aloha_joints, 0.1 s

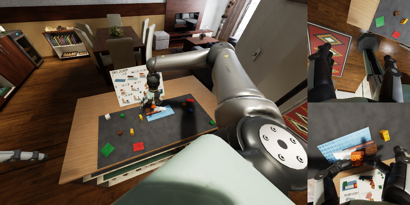R joints 100 49 -114 98 -72 5 75, 535 -302 120, 1 2 -100, 45 89 2, 25, tips 0 -24 129, 23 87 140, 0 19 131, -23 89 140. L joints -10 135 41 137 -66 45 -102, 351 250 384, 0 0 -100, 0 -100 0, 126, tips 0 76 145, 23 -74 147, 0 -74 147, -23 -74 147. Torso joints 784. Base. Head -33 48. Camera 121 -43 689, 56 -36 -74, -54 -84 0
[-0.172, 2.349, 0.710, 2.389, -1.152, 0.793, -1.785, 1.00, 0.000, 0.076, 0.145, 0.023, -0.074, 0.147, 0.000, -0.074, 0.147, -0.023, -0.074, 0.147, 1.747, 0.854, -1.982, 1.710, -1.263, 0.080, 1.315, 0.20, 0.000, -0.024, 0.129, 0.023, 0.087, 0.140, 0.000, 0.019, 0.131, -0.023, 0.089, 0.140, 0.784, 0.000, 0.000, 0.000, -0.570, 0.834]

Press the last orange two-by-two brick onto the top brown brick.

[-0.165, 2.351, 0.714, 2.385, -1.157, 0.805, -1.788, 1.00, 0.000, 0.076, 0.145, 0.023, -0.074, 0.147, 0.000, -0.074, 0.147, -0.023, -0.074, 0.147, 1.750, 0.750, -2.022, 1.665, -1.216, 0.106, 1.174, 0.08, 0.000, -0.010, 0.122, 0.023, 0.085, 0.142, 0.000, -0.002, 0.119, -0.023, 0.086, 0.142, 0.780, 0.000, 0.000, 0.000, -0.569, 0.834]
